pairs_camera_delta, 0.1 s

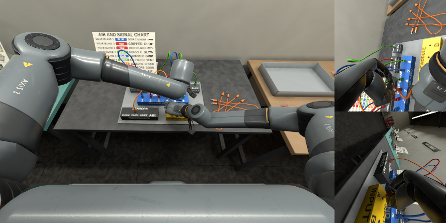R 28 -2 752, -3 0 100, -96 -28 -3, 3, tips 14 39 122, 25 60 124, 6 58 124, -16 81 121. L 25 -109 664, -46 40 79, -50 61 -61, 0, tips 18 -38 108, 24 -52 109, 6 -45 63, -14 -43 56. Base. Head 0 57. Camera 714, 0 -54 -84

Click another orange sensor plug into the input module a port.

R: position x=+5 y=+4 z=+12 rotation rx=-2.0 ry=-4.2 rz=+0.9 grip=-3 thumb thumb_x=+4 thumb_y=+20 thumb_z=-9 index index_x=-1 index_y=-9 index_z=-3 middle middle_x=+0 middle_y=-13 middle_z=-6 ring ring_x=+0 ring_y=+0 ring_z=+0 | L: position x=+1 y=-2 z=+3 rotation rx=-0.2 ry=+0.0 rz=+0.0 grip=+1 thumb thumb_x=+0 thumb_y=-7 thumb_z=-3 index index_x=-1 index_y=+5 index_z=-3 middle middle_x=+0 middle_y=+0 middle_z=+0 ring ring_x=+0 ring_y=+0 ring_z=+0 | base forward=+0 left=+0 turn_left=+0.0
